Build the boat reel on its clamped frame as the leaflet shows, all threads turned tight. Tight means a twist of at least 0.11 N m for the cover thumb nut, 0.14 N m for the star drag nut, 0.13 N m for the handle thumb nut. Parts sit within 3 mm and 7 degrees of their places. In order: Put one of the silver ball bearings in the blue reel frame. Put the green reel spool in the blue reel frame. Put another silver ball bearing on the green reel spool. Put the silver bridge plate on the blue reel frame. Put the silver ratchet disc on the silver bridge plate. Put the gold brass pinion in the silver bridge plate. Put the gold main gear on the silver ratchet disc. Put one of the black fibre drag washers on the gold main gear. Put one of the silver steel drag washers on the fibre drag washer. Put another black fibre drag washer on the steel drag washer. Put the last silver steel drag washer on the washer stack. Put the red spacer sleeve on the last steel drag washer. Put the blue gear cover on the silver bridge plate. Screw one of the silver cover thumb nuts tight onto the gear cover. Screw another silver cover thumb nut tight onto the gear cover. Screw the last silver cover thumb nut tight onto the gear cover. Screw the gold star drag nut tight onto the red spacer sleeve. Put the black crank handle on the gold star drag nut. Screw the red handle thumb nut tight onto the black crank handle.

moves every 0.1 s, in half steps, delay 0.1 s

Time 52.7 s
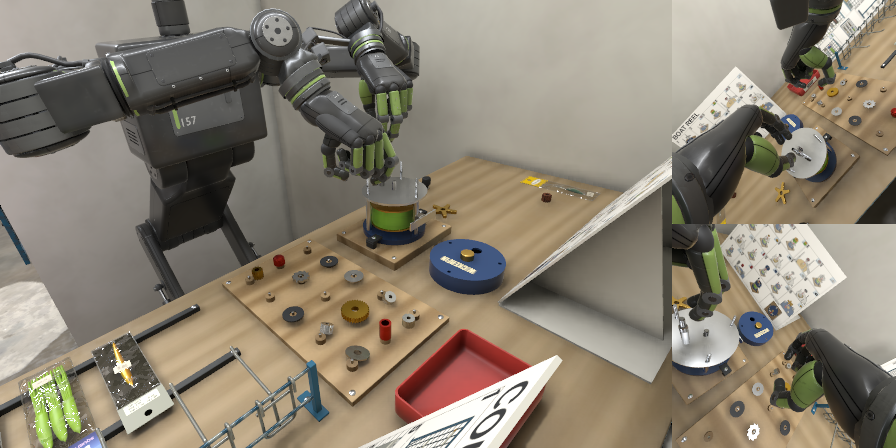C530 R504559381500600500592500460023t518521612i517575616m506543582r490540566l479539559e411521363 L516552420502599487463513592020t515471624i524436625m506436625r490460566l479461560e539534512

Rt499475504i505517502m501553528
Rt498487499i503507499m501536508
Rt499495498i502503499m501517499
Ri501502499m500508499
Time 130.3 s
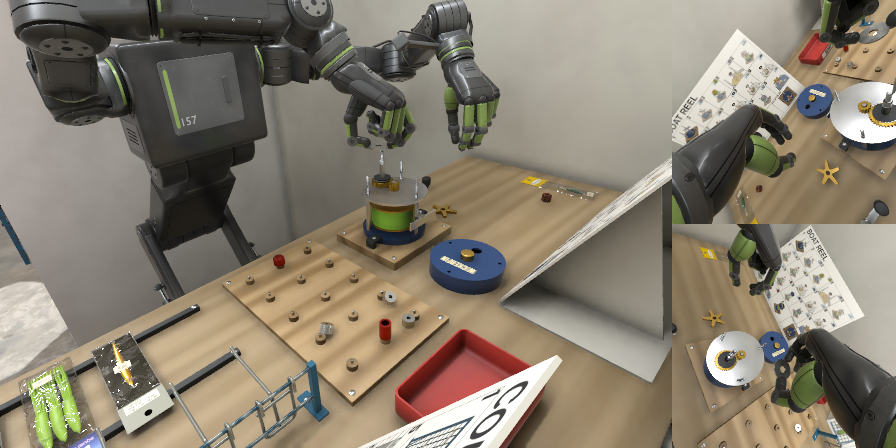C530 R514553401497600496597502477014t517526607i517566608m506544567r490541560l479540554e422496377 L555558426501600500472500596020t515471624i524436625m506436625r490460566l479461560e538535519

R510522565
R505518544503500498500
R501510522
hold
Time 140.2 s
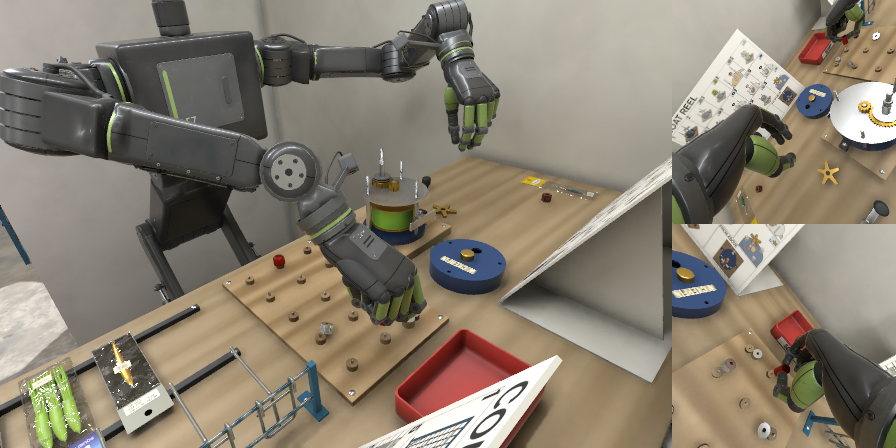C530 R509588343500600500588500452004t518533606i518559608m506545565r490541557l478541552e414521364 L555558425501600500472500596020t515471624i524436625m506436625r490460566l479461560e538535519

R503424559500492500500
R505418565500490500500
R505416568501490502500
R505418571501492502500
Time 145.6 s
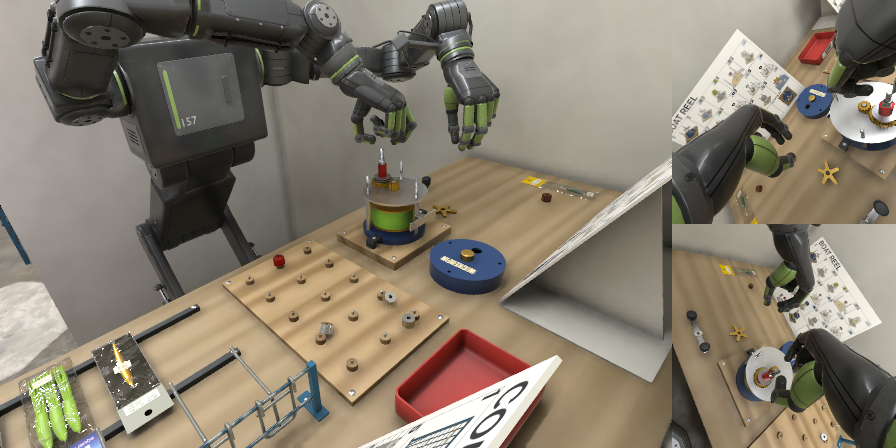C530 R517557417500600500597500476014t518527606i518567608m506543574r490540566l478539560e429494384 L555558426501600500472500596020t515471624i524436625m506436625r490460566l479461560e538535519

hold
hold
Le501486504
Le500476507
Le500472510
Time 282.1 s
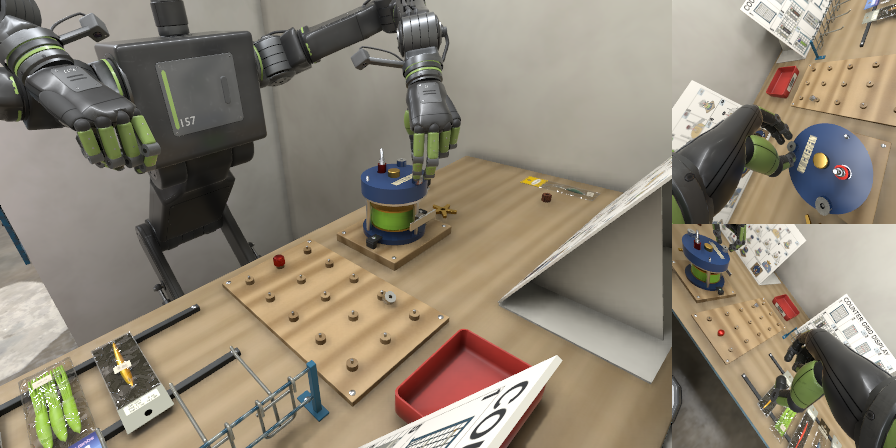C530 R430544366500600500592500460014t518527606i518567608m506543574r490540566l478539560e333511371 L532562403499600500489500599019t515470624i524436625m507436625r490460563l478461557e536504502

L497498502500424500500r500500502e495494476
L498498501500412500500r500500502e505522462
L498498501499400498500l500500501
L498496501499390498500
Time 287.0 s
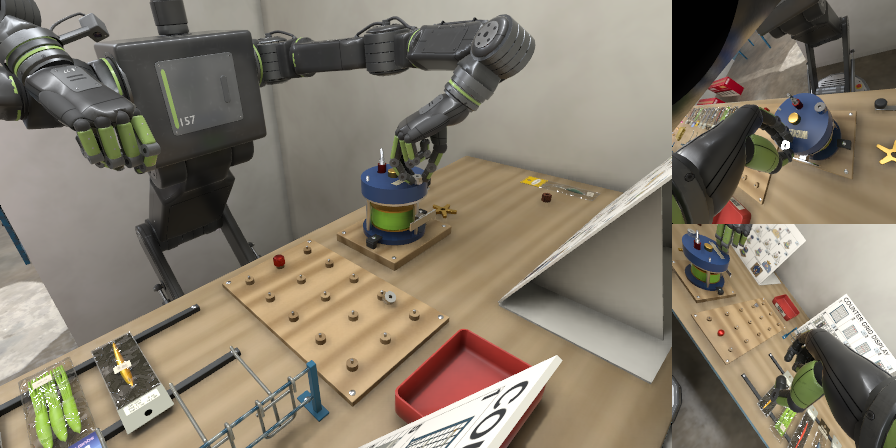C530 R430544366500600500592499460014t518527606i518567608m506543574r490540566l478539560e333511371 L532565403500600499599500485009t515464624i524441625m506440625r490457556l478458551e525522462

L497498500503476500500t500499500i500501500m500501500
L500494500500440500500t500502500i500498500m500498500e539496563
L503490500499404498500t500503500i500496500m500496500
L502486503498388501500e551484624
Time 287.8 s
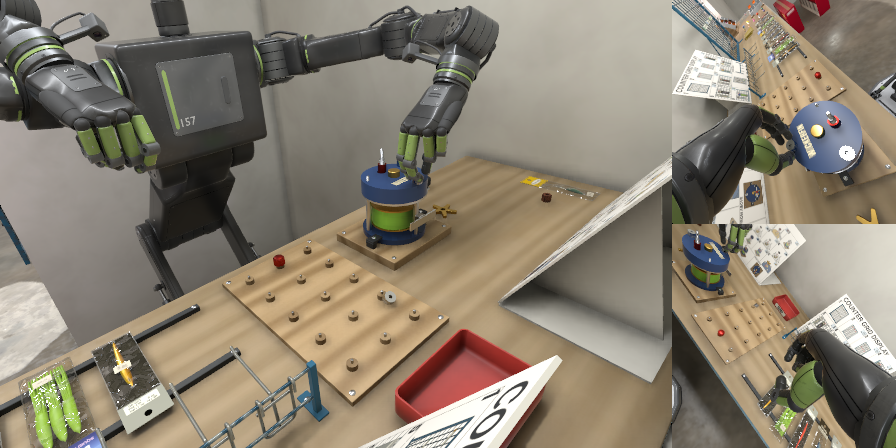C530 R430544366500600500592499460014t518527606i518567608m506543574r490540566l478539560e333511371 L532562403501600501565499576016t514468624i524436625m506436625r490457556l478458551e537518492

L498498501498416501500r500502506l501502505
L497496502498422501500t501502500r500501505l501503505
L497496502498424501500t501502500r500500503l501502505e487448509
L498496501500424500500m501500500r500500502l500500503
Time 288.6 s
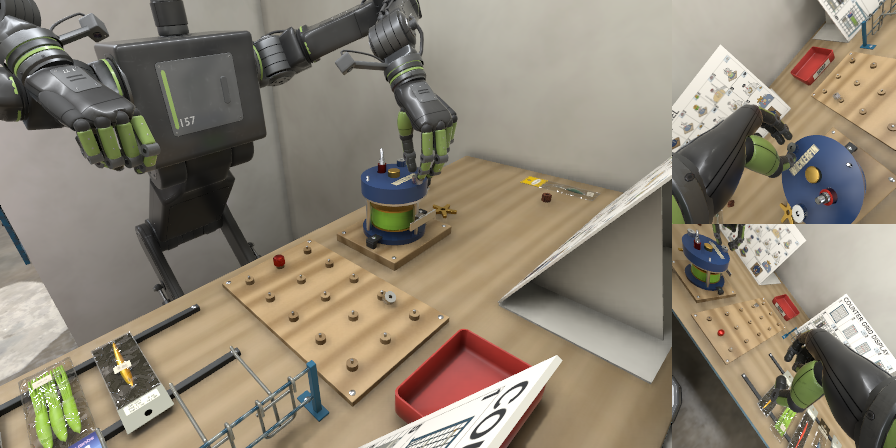C530 R430544366500600500592499460014t518527606i518567608m506543574r490540566l478539560e333511371 L531562403500600500449500586020t515471624i524436625m507436625r490459563l478461559e535503499

L498496501500390500500r500500502
L497498500502386499500e462480399
L496500501502386499500e451482395
L497500502502386499500e448492402
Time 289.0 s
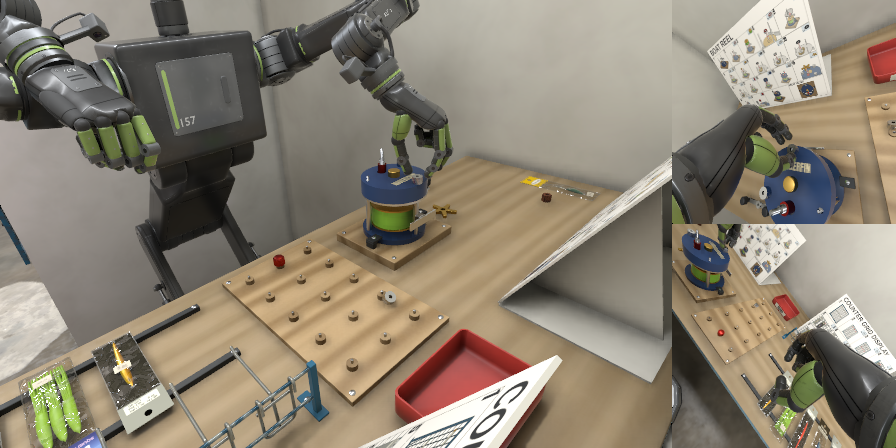C530 R430544366500600500592500460014t518527606i518567608m506543574r490540566l478539560e333511371 L531562403499600499402499522020t515471624i524436625m507436625r490459566l478461559e529499481

L497504502501384502500
L497510502501384502500e448516412
L500514503501386502500e450524418
L498508501500408500500e465530441
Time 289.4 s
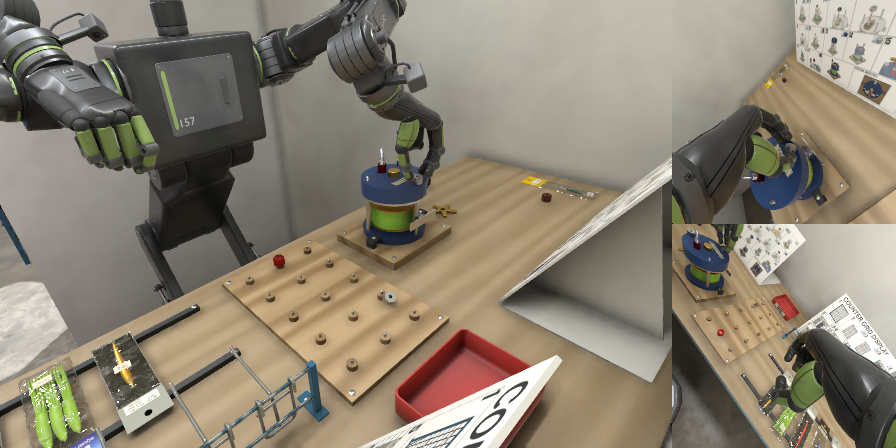C530 R430544366500600500592499460014t518527606i518567608m506543574r490540566l478539560e333511371 L531564403500600499420499440020t515471624i524436625m507436625r490459566l478461560e519500462

L498504504500454500500
L499500506500488500500
hold
hold
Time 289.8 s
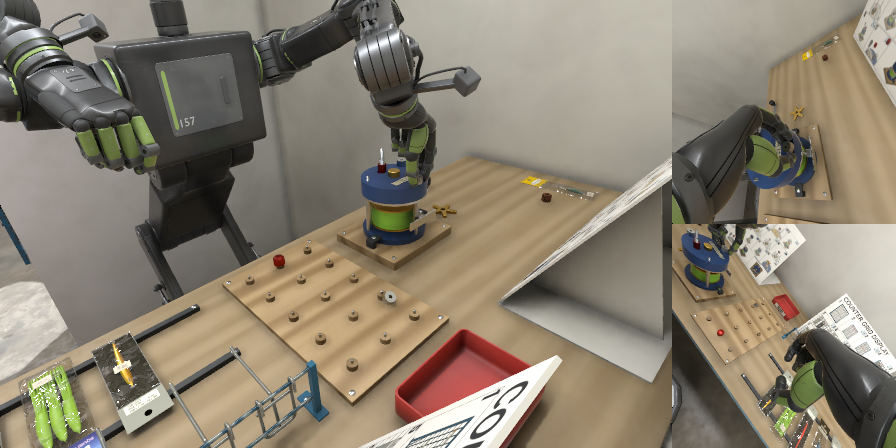C530 R430544366500600500592499460014t518527606i518567608m506543574r490540566l478539560e333511371 L531565403500600500452500412020t515471624i524436625m507436625r490459566l478461560e515504455

L501498502500500500500
Lt500496500i500504500m500505500
L500500503500506500500
L500498503500512500500t500496500i500504500m500505500
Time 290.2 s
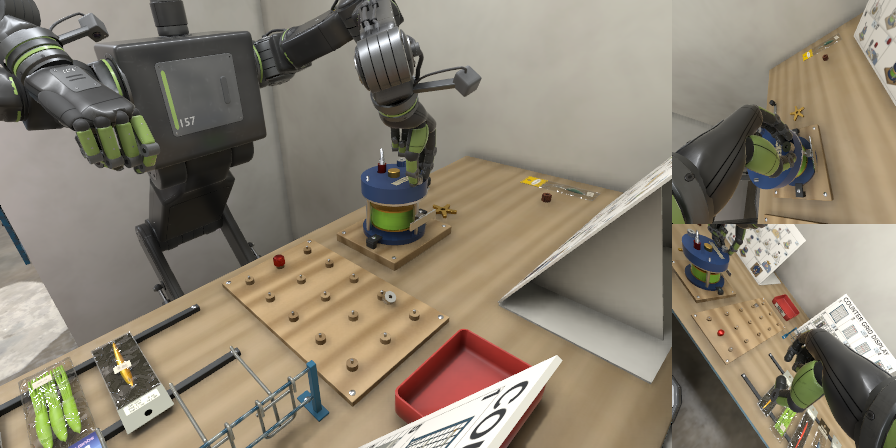C530 R430544366500600500592499460014t518527606i518567608m506543574r490540566l478539560e333511371 L531565403500600500452500412018t515470624i524437625m507437625r490459566l478461560e515504454

L500496503500522500500t500497500i500504500m500504500
L500498503500536500500t500501500i499500500m500501499
L501498502498564501500t500495498i499502499m499503498r500500499l501500499
L501498502498592501500t500490496i499504498m499505497r500500497l501500497e528466556
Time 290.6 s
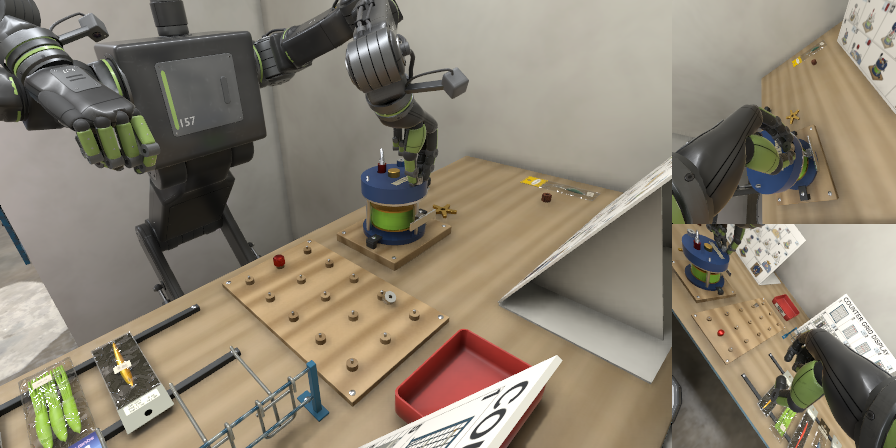C530 R430544366500600500592499460014t518527606i518567608m506543574r490540566l478539560e333511371 L531565403500600500438500422012t516468624i524441625m507441626r490459566l478461560e516502457

L502496503500608500500t501485495i499507498m499507497
L502496503500610500500i499506498m500507497r500500497l501500497
L502496503500608500500r500500497l501500498e541488587
L505496504498610501500l500500498
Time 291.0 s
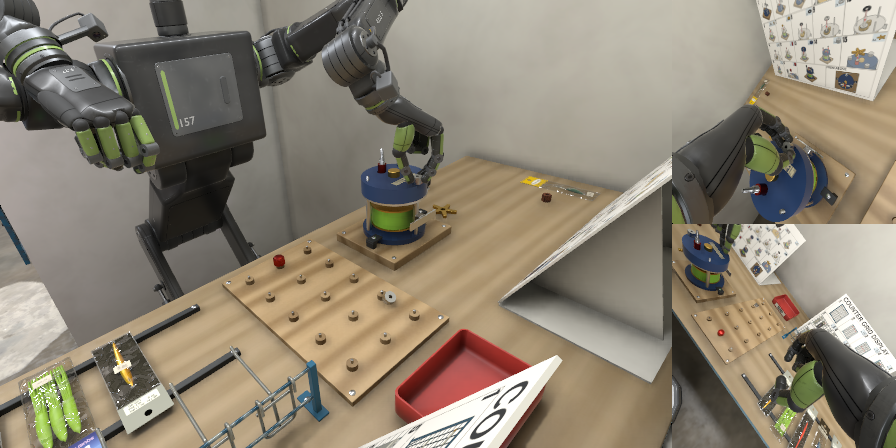C530 R429544366501600500592499460014t518527606i518567608m506543574r490540566l478539560e333511371 L531565403499600500401499486009t516466623i523442625m506442625r490459563l479461557e524497471

L505496504498610501500t500486495r500500497l500500498e542512598
L505496504500608500500t499485495l500500498
L505496504499600498500r500499497l500499498
L507496503498590501500e521528564
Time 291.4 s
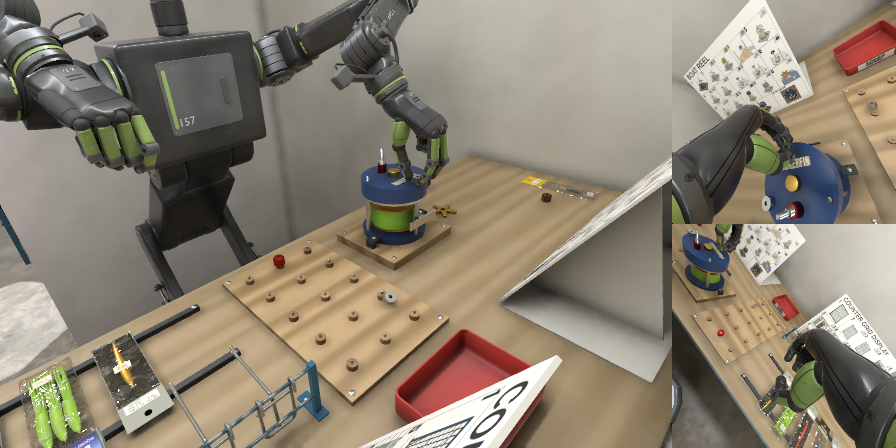C530 R430544366501600500592499460014t518527606i518567608m506543574r490540566l478539560e333511371 L530565403499600501423499564009t516466624i523442625m506442625r490460559l479461554e532499491

L507498503498584501500
L507498503498576501500r499499498l500499499
L508498501498572501500
L508498501501572502500
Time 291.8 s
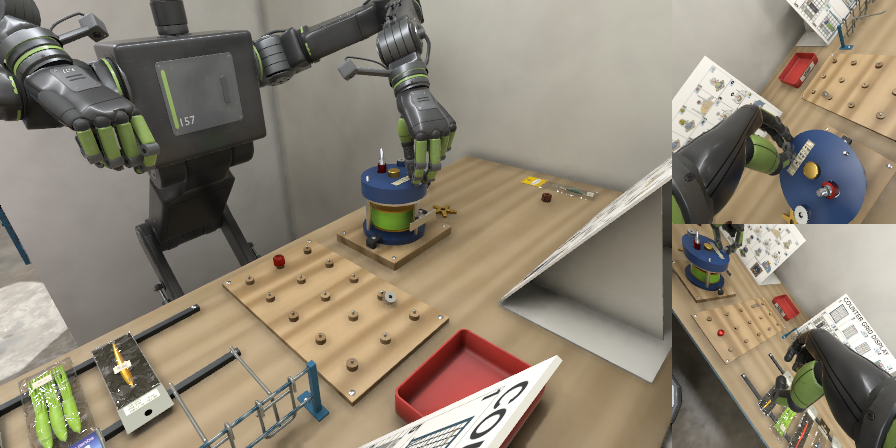C530 R430544366500600500592499460014t518527606i518567608m506543574r490540566l478539560e333511371 L530565403500600500477500597009t517466624i524442625m506442625r490458557l479459552e536505501

L508498501501574502500
L507500500500576503500t497487496i499507498r500499499l500499499
L504500499500582503500
L503500500501590502500
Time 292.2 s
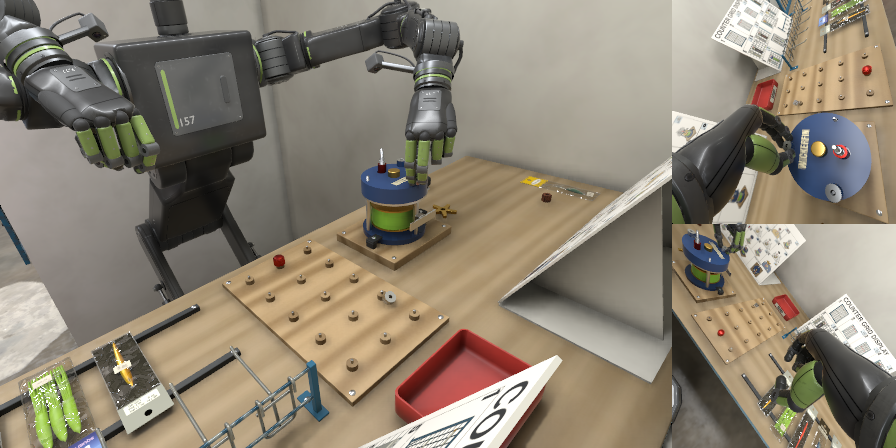C530 R429544366500600500592499460014t518527606i518567608m506543574r490540566l478539560e333511371 L531565403500600500533500594009t517465623i524440625m506443624r490458556l478459551e538515500

L503500500501598502500
L502502499502604503500e474522396
L500502500502608503500i498510497
L498502501502610503500
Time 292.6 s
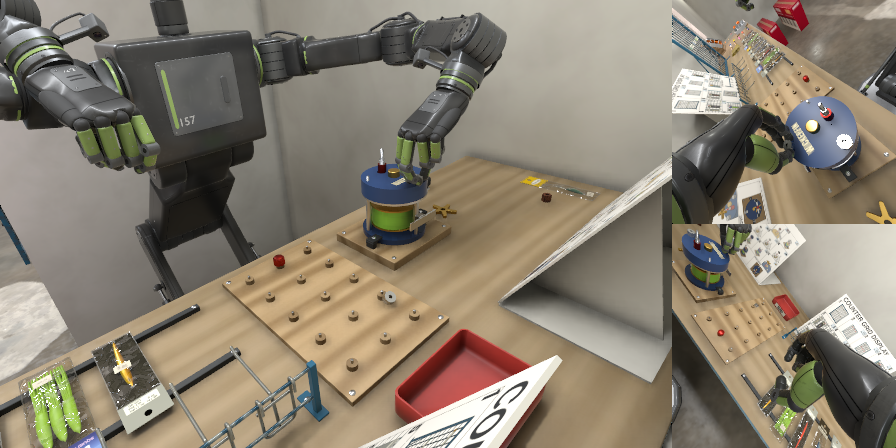C530 R430544366500600499592499460014t518527606i518567608m506543574r490540566l478539560e333511371 L531565403501600499587500549008t516464623i525439625m506443624r490457555l478458551e535521483

L498500501502598503500
L498500504503556500500
hold
hold
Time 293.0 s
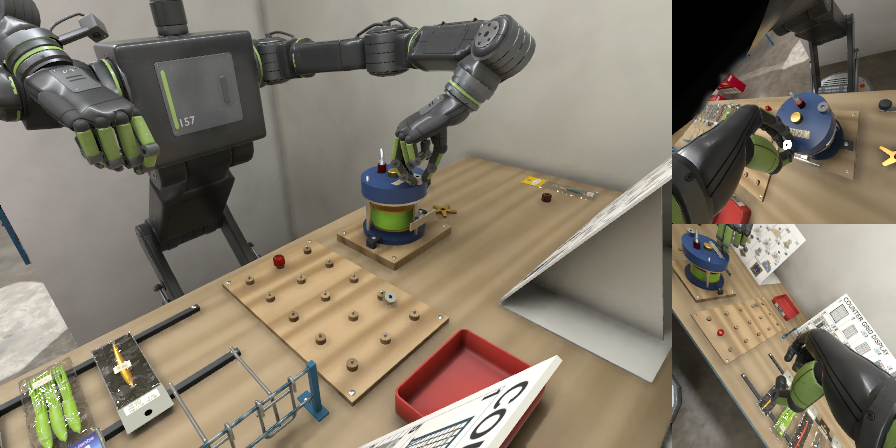C530 R429544366500600500592499460014t518527606i518567608m506543574r490540566l478539560e333511371 L531565402500600499599500486008t515464623i525440626m506442624r490457555l478458551e525522462

Lm500505499
L500500503501496502500t500492497i498506498m500503499
L500500503501490502500t500498500i500501500m500501500e502492503
L501498504500472500500t501501500i500498500m500499499
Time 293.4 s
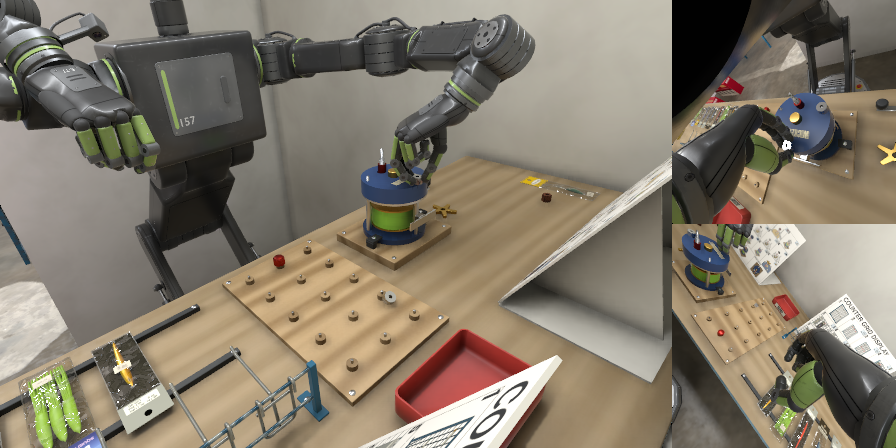C530 R430544366500600500592499460014t518527606i518567608m506543574r490540566l478539560e333511371 L531565402500600500599500486008t514464624i525441625m506442625r490457555l478458551e525522461

L502492503499434498500t501503500i500496500m500497500
L502488503499402498500t501503500i500496500m500497500
L504484505499388498500m500498500e549490622
L501484504497386500500t500501500e536482617
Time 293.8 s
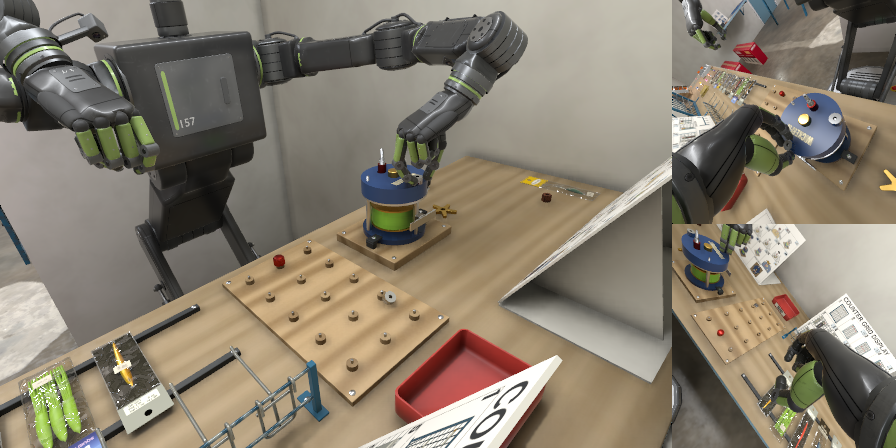C530 R430544366500600500592499460014t518527606i518567608m506543574r490540566l478539560e333512371 L532564402501600500595499530015t514467624i525436626m506439625r490457555l478458551e533521476

L498488504496394501500e521476601
L497494502497400502500m500499500r500500501l500500501e509466580
L497496500498410501500t500501500i499500500m500498500r500501504l500502503
L498496501497420500500t500502500r500503505l501502505e493450535
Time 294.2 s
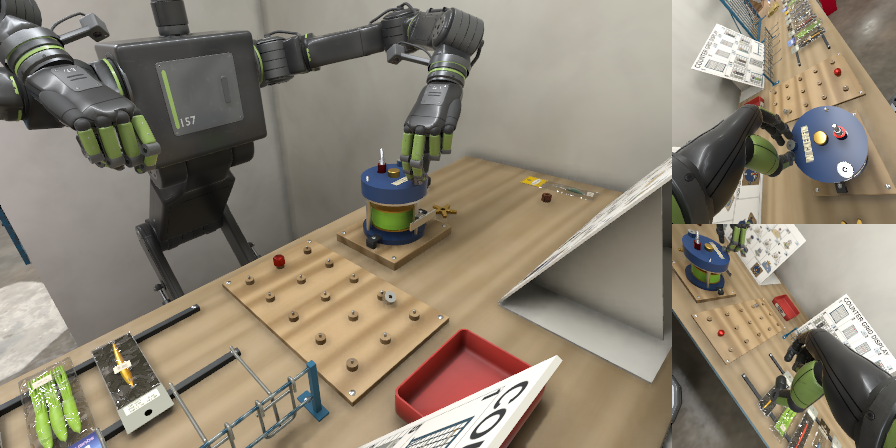C530 R430544366500600500592499460014t518527606i518567608m506543574r490540566l478539560e333511371 L532562403500600501545500589017t514468624i525435626m506438625r490457556l478458551e538515497

L497496502497424500500r500502506l501501503
L498496504497424500500r500501503l501502503
L497496502500424500500t501501501r500500502l501502503
L498496501500424500500r500500502e494486477
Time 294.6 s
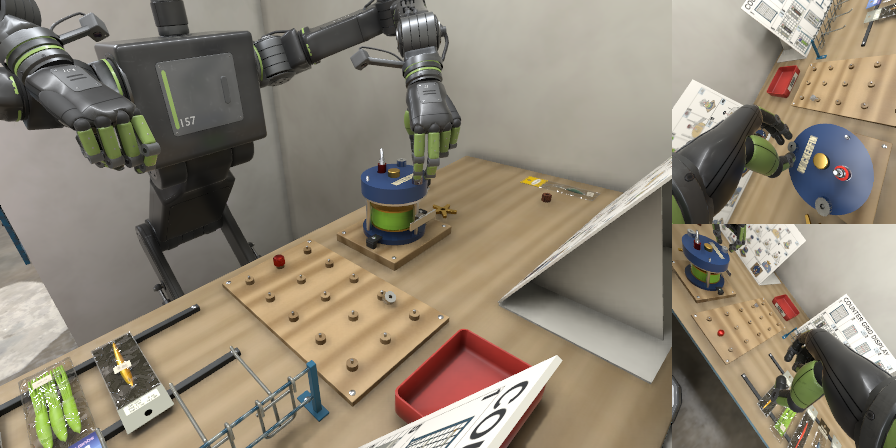C530 R430544366500600500592499460014t518527606i518567608m506543574r490540566l478539560e333511371 L532562403500600500488500599019t514470624i524435626m506436625r490460562l478460555e536505502

L497498500500414500500r500500502e499508464
L500498500498402501500r500500502l500500501
L497496500497394500500r500500502
L496496501499388498500l500499501
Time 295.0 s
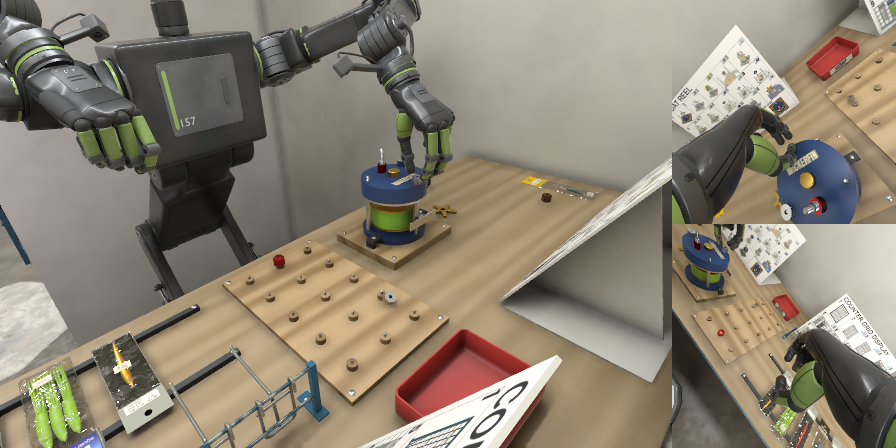C530 R430544366500600500592500460014t518527606i518567608m506543574r490540566l478539560e333511371 L531562403499600500431499572020t515471625i524435626m506436625r490460564l479462558e534503495

L496496501502386499500e460482398
L498498501503386500500l500499501e450480398
L498502501501386502500
L497506502500386500500e451512409
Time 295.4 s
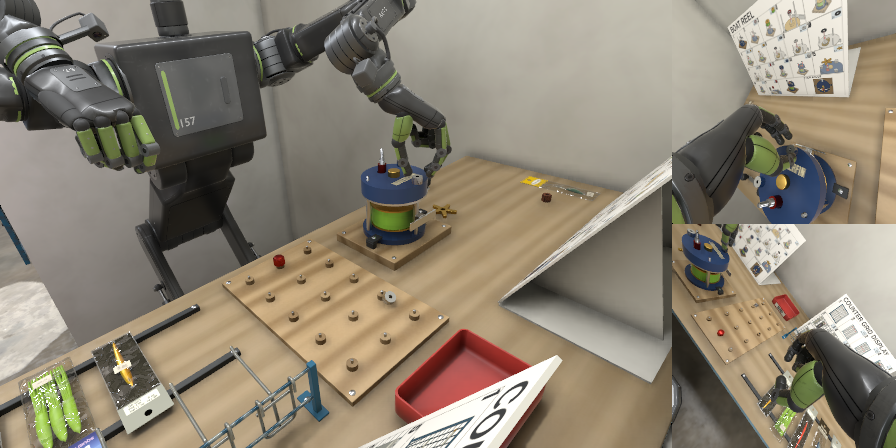C530 R430544366500600499592499460014t518527606i518567608m506543574r490540566l478539560e333511371 L531562403500600499400499496020t515471625i524435626m506436625r490460566l478461559e526498475

L495512504503384500500e446514416
L497512502501386502500e452528424
L497508502500416500500e470530448
L498504504500462500500e488518477
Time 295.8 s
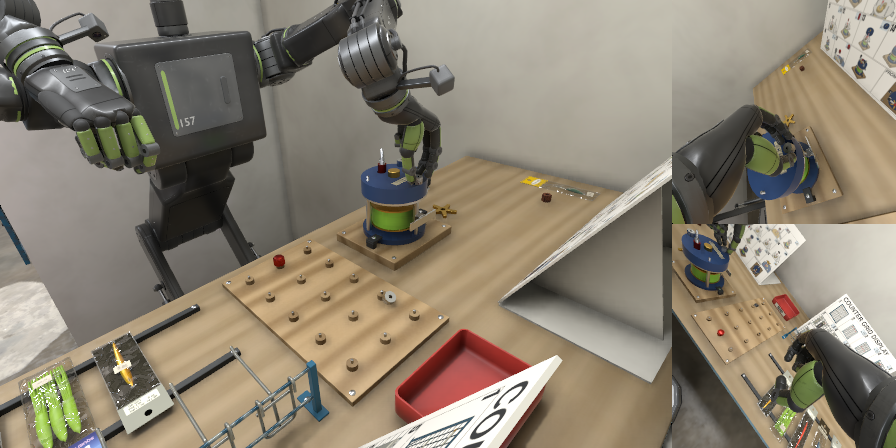C530 R430544366500600500592499460014t518527606i518567608m506543574r490540566l478539560e333511371 L531564403500600499438499422020t515471625i524435626m506436625r490460566l478461560e516502457

L501500504
hold
Lt500498500i500502500
L500498503500504500500t500494500i500506500m500504501
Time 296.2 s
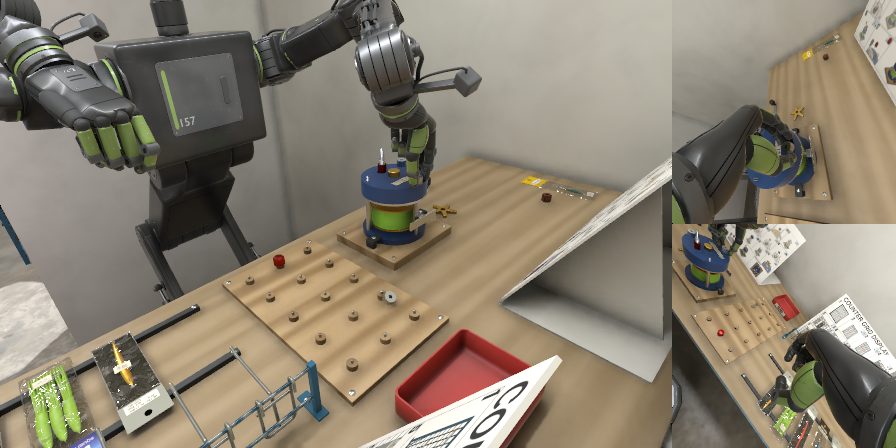C530 R430544366500600499592499460014t518527606i518567608m506543574r490540566l478539560e333511371 L531565403500600499452499412020t515471625i524435626m506436625r490460566l478461560e515504454

L501498504500510500500i500506500
L501498504500520500500t500495500i500505500m500505500
L499498506500530500500t500496499i499502499m500501499
L501498504500554500500t501490497i499504498m500503498r500499498l501500498
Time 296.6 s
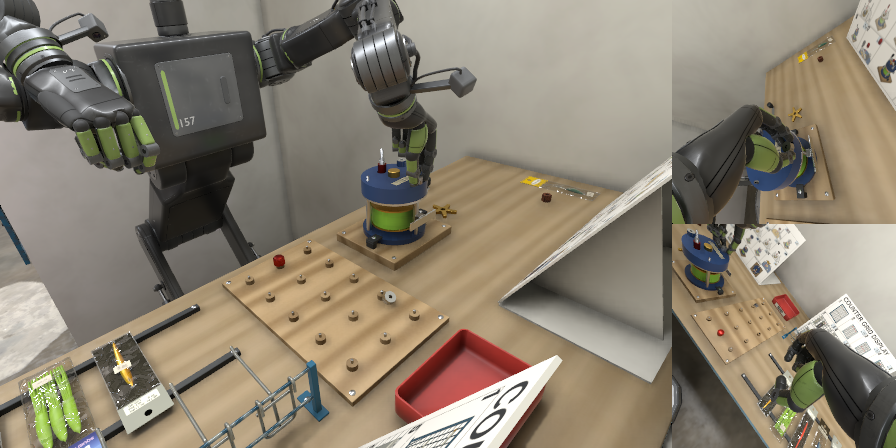C530 R430544366500600500592499460014t518527606i518567608m506543574r490540566l478539560e333511371 L531565403500600500445500416012t515467625i524441626m506440626r490460566l478461560e515503456

L501498504500586500500t500487495i499505497m500504497r500500497
L502496506500604500500t500485495i499506498m500505498r500500497l501500497e534466567
L504496505500610500500t499485494i499507498m500505498r500500497
L504496505500612500500r500500497l501500498
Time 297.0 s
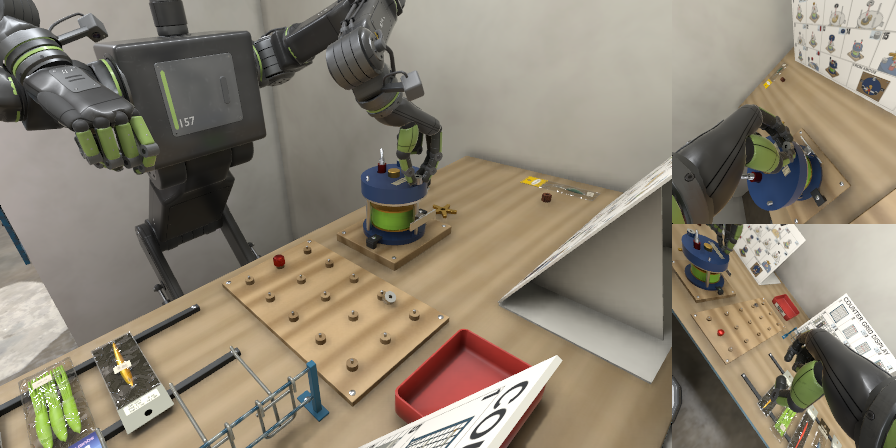C530 R429544366501600500592499460014t518527606i518567608m506543574r490540566l478539560e333511371 L530565403500600500409500460009t517465624i524441625m506441624r490460563l479461557e521498465

L505496506500612500500t499484494r500500497l500500498e541496594
L506496505500612500500r500500497l500500498e539504598
L506496505500610500500e538520596
L506496505498604501500r500499497l500499498e532528588
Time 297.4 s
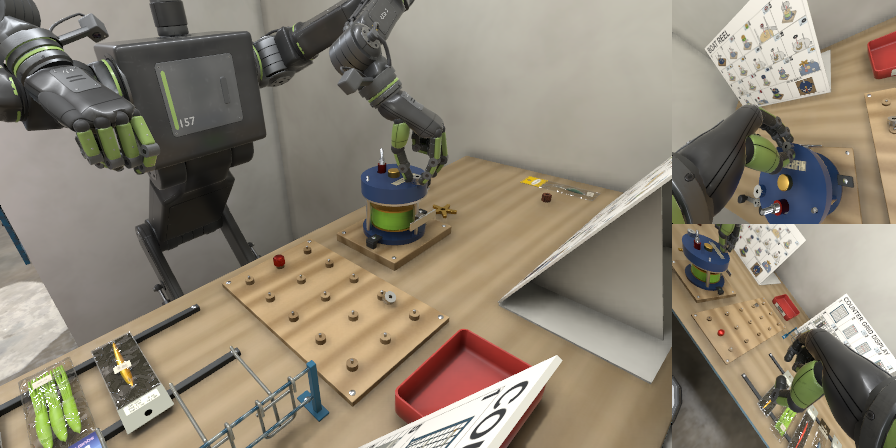C530 R429544366500600500592499460014t518527606i518567608m506543574r490540566l478539560e333511371 L530565403499600501409499541009t517466624i524442625m506441624r490460560l479460555e529497485

L508496504498594501500e525530571
L508496504499586498500e519532553
L508498504497580500500t498485495r500499499l500499498e515532541
L507498503498576501500
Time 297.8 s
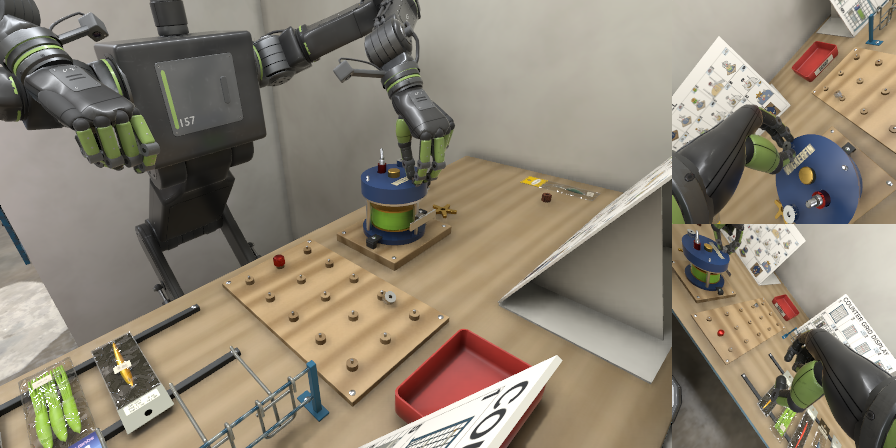C530 R430544366501600500592499460014t518527606i518567608m506543574r490540566l478539560e333511371 L530565403500600501458499591009t517465624i524441625m506441624r490459557l479460553e535503499

L508498501500574500500
L507498503500576500500t495486495i498508497r499499499
L506500501498576501500
L506500501500580503500
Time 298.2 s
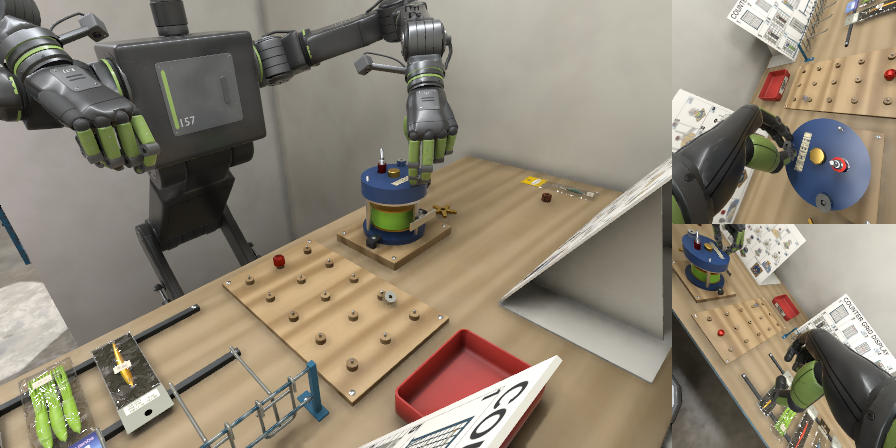C530 R430544366500600500592499460014t518527606i518567608m506543574r490540566l478539560e333511371 L531565403500600500514500599008t519464624i524440626m506442624r490458556l478459551e537511502

L506500501501588502500
L503500500501598502500t493487495i498510497m500503499r500499500
L498502501501606502500
L497502502501610502500t499489496i498511497m500500499e465514384
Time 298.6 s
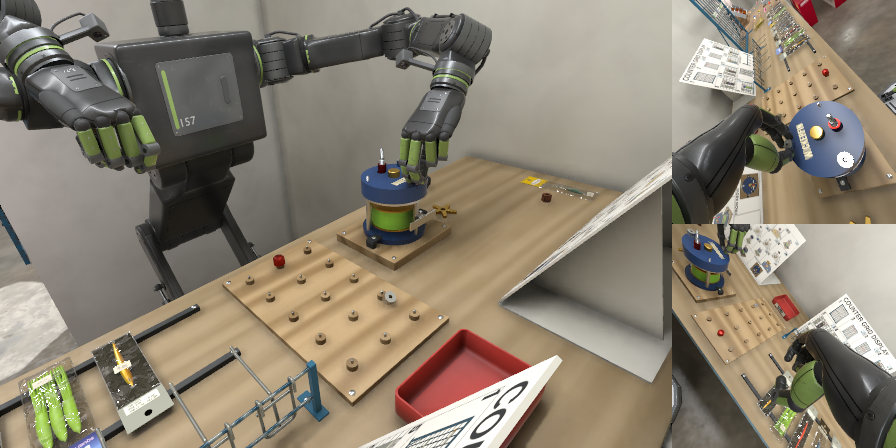C530 R430544366500600500592499460014t518527606i518567608m506543574r490540566l478539560e333511371 L532564403500600500571500571007t514463623i524437626m506443624r490458556l478459551e537520490

L496502505501612502500t502489497i498514496m500501500
L496502505501608502500
L496502508503572500500t502488496i498513496m500499501
L497500510503528500500
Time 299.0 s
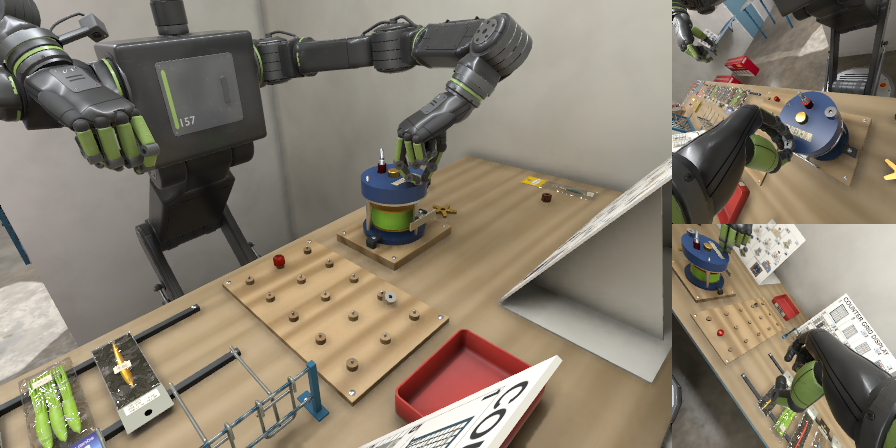C530 R430544366500600500592499460014t518527606i518567608m506543574r490540566l478539560e333511371 L532564402500600498600500497005t512462623i524438626m506446623r490457556l478459551e528522465

Lt503488496m501498501
Lt503489497
Lt503492498i499510497m500499501
L501500509503492500500t501497499i500504499
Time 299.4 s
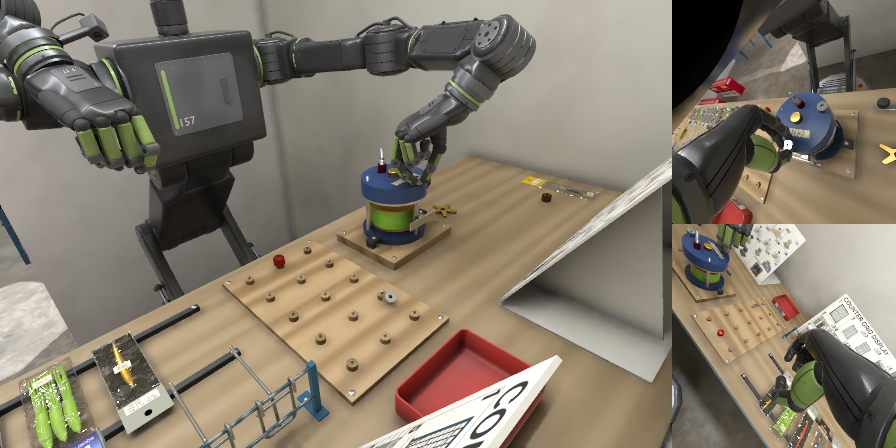C530 R430544366500600500592499460014t518527606i518567608m506543574r490540566l478539560e333511371 L531564402499600498599501485006t511463624i524439626m506444624r490457556l478459551e525522462

L501500509502480499500t500501500i500499500m500499500
L503496508502448499500t500503500i499496500m500497500e533494555
L503490508502412499500t500504500i500495500m500495500e549488598
L503490508500392500500t502506500i499496499m500493500r500500503l501502502e551490618
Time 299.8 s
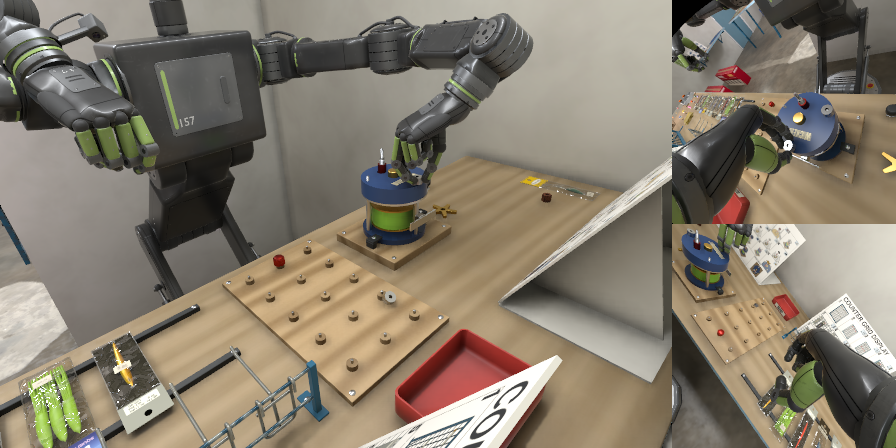C530 R429544366500600500592499460014t518527606i518567608m506543574r490540566l478539560e333511371 L531564402500600500600500504010t511465624i524438626m506443624r490457556l478459551e529521468

L502494506498390501500t503504500i500499499m500494500r500501504l501502505e539488615
L501500504497390500500m501495500r500504505l500501504
L498508501497394500500t502501501i500501500m501499501r500502505l500501503e514476591
L497504500497428502500i500502500r500499504l500500502e504474554
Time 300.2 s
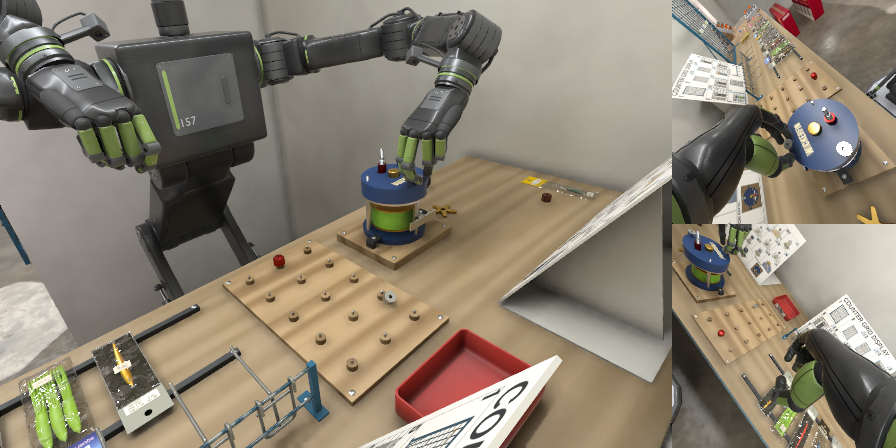C530 R430544366500600500592499460014t518527606i518567608m506543574r490540566l478539560e333512371 L532564403501600501567499574021t513470624i524434625m506434625r490459560l479461555e537518492

L498500501497470502500t501500500r500499503
Lm500501500r500500502l501500502
hold
Lt501497500i500504500m500504500r500501502l500500503
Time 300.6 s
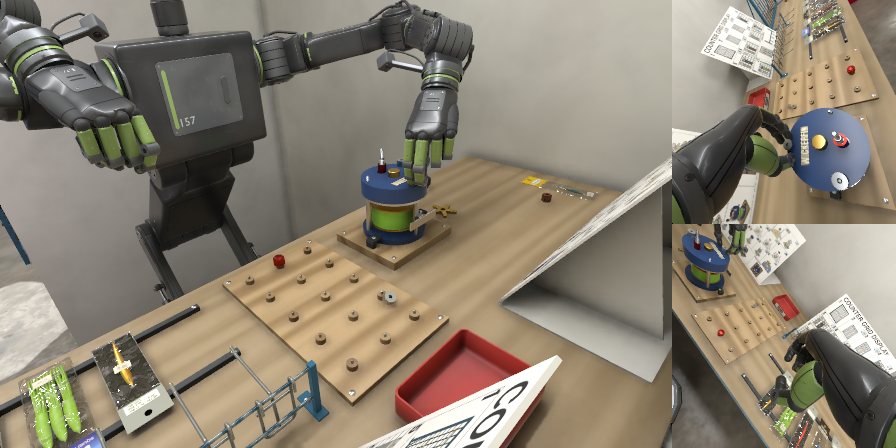C530 R430544366500600500592499460014t518527606i518567608m506543574r490540566l478539560e333511371 L532565403500600500540500592020t514471624i524436625m507435625r490459565l478461557e538515499

Lt501496500i500505500m500505500l500500502
L498500501500502500500i499505500m500505500
L498500501500520500500t500496500i499500500m500505500
L500500503500540500500t500496500
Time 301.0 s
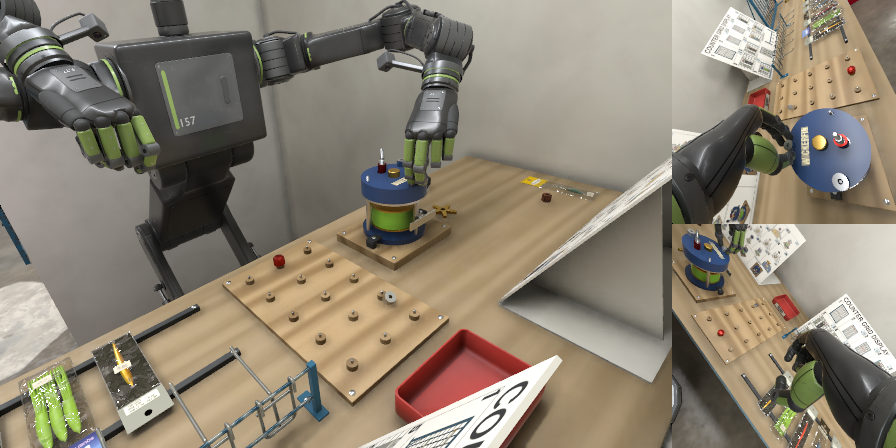C530 R430544366500600500592499460014t518527606i518567608m506543574r490540566l478539560e333511371 L531565403500600499540501592013t515467624i524438626m507440625r490460566l479461560e538515498

L500500503500552500500t500495498i499506498m499502498r500500499
L498500501501556502500t501487496i499512497m499505497r500500497l501500498
L497500502501556502500t502480492i498516495m499509495e490508445
L496500505500556500500t501482493i498513496m500507497r500500497l501500497
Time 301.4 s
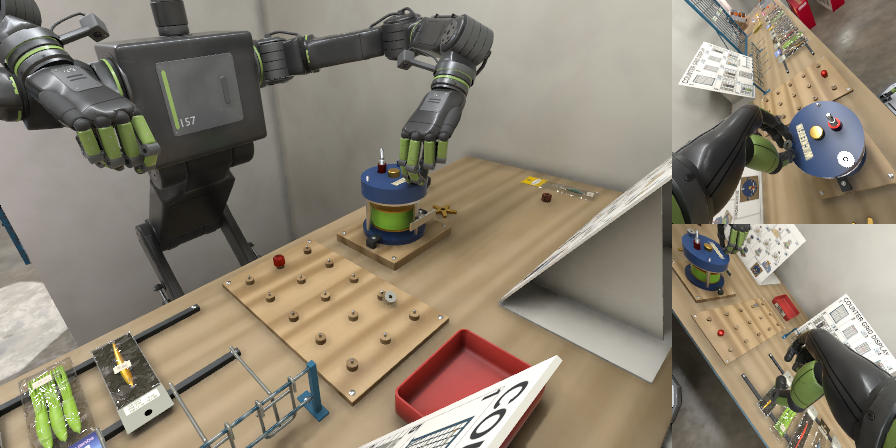C530 R430544366500600500592499460014t518527606i518567608m506543574r490540566l478539560e333511371 L532565403499600499569501572009t516465624i524438626m506443624r490460565l479461559e537519491

L497500507502556499500t501480492i498514495r500500497l501500497
L496500508502556499500m500503499r500500497
L496500508502558499500t500480492i497516495m500504499r500500497l500500498
L497500510503556500500t499480492r500500497l500500498
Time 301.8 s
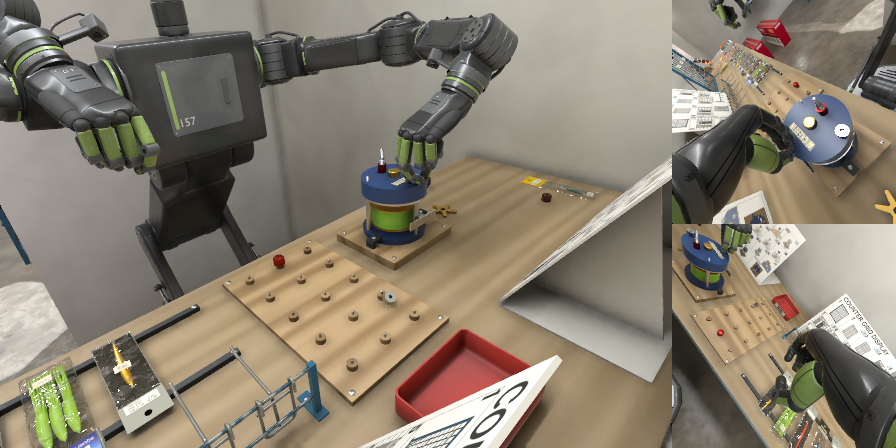C530 R430544366500600500592500460014t518527606i518567608m506543574r490540566l478539560e333511371 L532565402499600499592501538006t518464624i524439626m506447623r490460562l479461556e534521479

L495500511503538500500
L495502511502516499500t495481493i499515495m500500499r500499497l500499498
Lt494482493i499513495m501498500
Lt493484494i499512496m501496501l500499498
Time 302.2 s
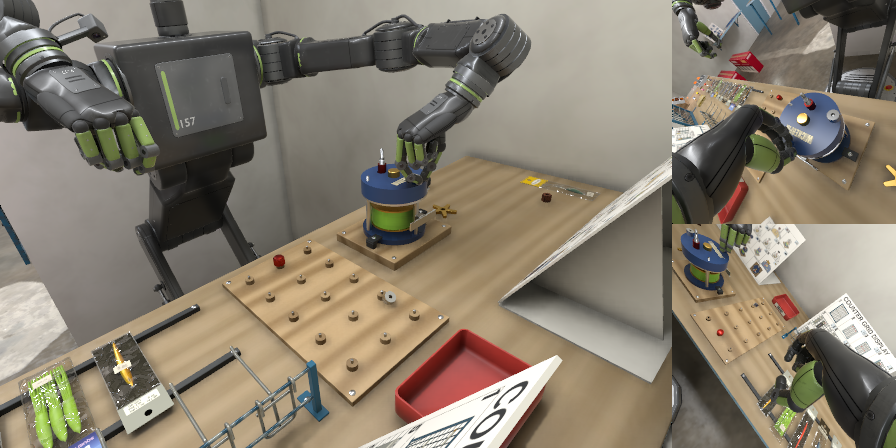C530 R430544365500600500592499460014t518527606i518567608m506543574r490540566l478539560e333512371 L531564402499600499599501512005t520464624i523439626m505449623r490460559l479461553e531521471

L498500511t495487495i498510496m501497501r500499499
L498500511502498499500t498495499i499504499m500499501l501500500
L499500508502492499500t501501500i500499500m499500500r500500501l500500501
L499496508502476499500t501503500i500497500m500497500r500501501e511494519
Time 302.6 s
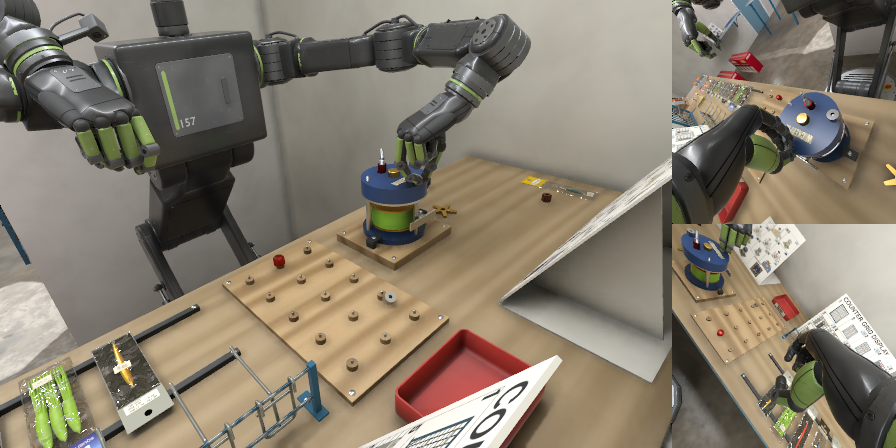C530 R430544366500600500592499460014t518527606i518567608m506543574r490540566l478539560e333511371 L531564402499600499599501512006t518465624i524439626m505448623r491459557l479460552e531521471

L500492507502456499500t500504500i500495500m500495500
L502488506502430499500t498506500i500495500m501489501r500500502l500501502e526484570
L502486506499408498500t497504500i500497499m501488501r500500502l500501504e529482595
L501492504497402500500t497502500i500500499m502489501r499499505l500501503e523482597
